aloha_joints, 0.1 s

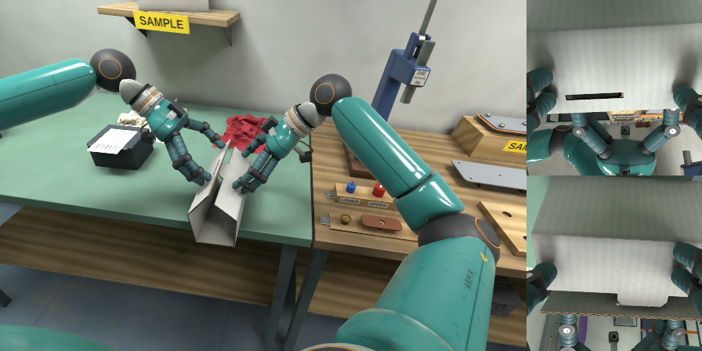R joints 78 67 -23 100 104 -84 -132, 545 -162 110, 8 62 -78, -100 4 -7, 96, tips 0 -57 145, 12 56 147, -12 56 146. L joints 109 45 -57 86 111 -66 -131, 542 -89 133, -8 -71 -70, 98 -19 7, 99, tips 0 59 145, 12 -57 147, -12 -58 147. Torso joints 343. Base. Camera 77 -172 458, 79 -5 -61, -1 -100 7
[1.905, 0.782, -1.000, 1.494, 1.931, -1.144, -2.293, 0.79, 0.000, 0.059, 0.145, 0.012, -0.057, 0.147, -0.012, -0.058, 0.147, 1.370, 1.168, -0.402, 1.744, 1.810, -1.466, -2.308, 0.76, 0.000, -0.057, 0.145, 0.012, 0.056, 0.147, -0.012, 0.056, 0.146, 0.343, 0.000, 0.000, 0.000]

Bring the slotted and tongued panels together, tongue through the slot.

[1.907, 0.775, -1.002, 1.491, 1.925, -1.140, -2.288, 0.78, 0.000, 0.060, 0.145, 0.012, -0.058, 0.147, -0.012, -0.057, 0.147, 1.390, 1.163, -0.420, 1.750, 1.789, -1.474, -2.280, 0.76, 0.000, -0.057, 0.145, 0.012, 0.056, 0.147, -0.012, 0.055, 0.147, 0.343, 0.000, 0.000, 0.000]
